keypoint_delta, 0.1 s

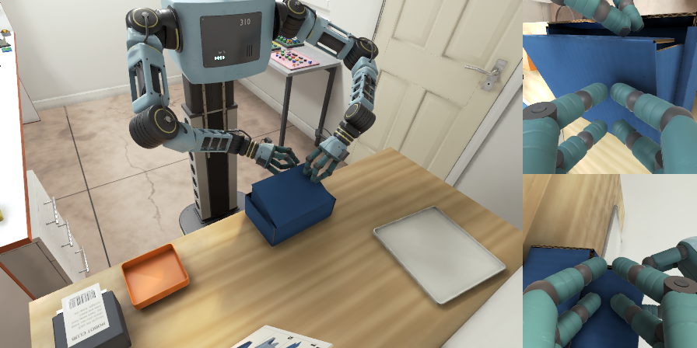R 143 625 757, 94 24 -23, 24 -97 -6, 3, tips 19 -10 131, 19 10 131, -19 8 130, -19 -16 132. L 190 595 683, -55 77 -33, 64 64 42, 1, tips 19 8 131, 19 -10 131, -19 -10 131, -19 10 131. Base. Camera 1513, 4 66 75, 100 -5 0

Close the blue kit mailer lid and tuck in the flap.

R499500499499503500501494499t500500499i500500500m500509503r500500501 L499503501504504504495496498t500507502i500499500m500500500r500500500 B500500500
